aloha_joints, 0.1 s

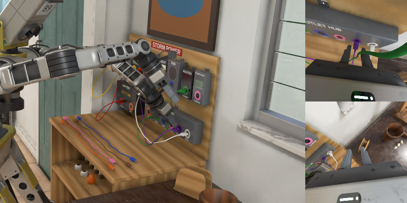R joints 112 26 -101 74 -102 68 -128, 652 -138 300, 65 0 -76, -1 -100 0, 27. L joints 98 6 -117 58 -111 71 -86, 661 113 127, 55 35 -76, 53 -85 0, 30. Torso joints 377. Base. Camera 573 -1515 665, 0 96 -27, 100 2 7
[1.716, 0.096, -2.043, 1.021, -1.940, 1.231, -1.501, 0.27, 1.956, 0.447, -1.765, 1.287, -1.773, 1.181, -2.228, 0.24, 0.377, 0.000, 0.000, 0.000]

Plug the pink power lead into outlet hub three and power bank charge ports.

[1.773, 0.109, -2.036, 1.211, -1.944, 1.317, -1.364, 0.27, 1.956, 0.448, -1.765, 1.287, -1.773, 1.181, -2.228, 0.24, 0.377, 0.000, 0.000, 0.000]
